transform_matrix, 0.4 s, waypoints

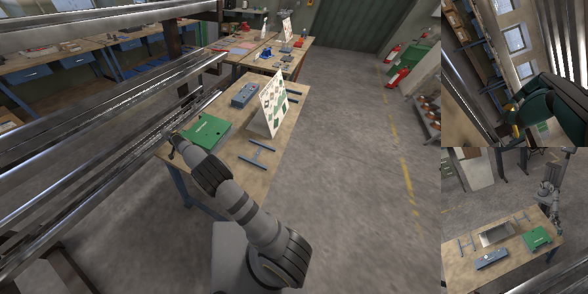R 596 451 111, 62 24 -74, 41 71 57, 4, tips 13 27 104, 13 50 105, 6 38 52. Base. Head 0 49. Camera 18 162 678, 66 0 -75, 0 -100 0
matrix: -0.671 0.405 0.621 0.596 0.657 0.713 0.244 0.451 -0.344 0.572 -0.745 0.111; gripper: 0.004; thumb: 0.013 0.027 0.104; index: 0.013 0.050 0.105; middle: 0.006 0.038 0.052
base: 0.000 0.000 0.000
head: 0.000 0.851

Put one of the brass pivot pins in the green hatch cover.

matrix: -0.670 0.405 0.622 0.596 0.658 0.713 0.244 0.450 -0.344 0.572 -0.744 0.112; gripper: 0.000; thumb: 0.014 0.040 0.100; index: 0.015 0.038 0.101; middle: 0.005 0.038 0.052
base: 0.000 0.006 -0.023
head: -0.002 0.850
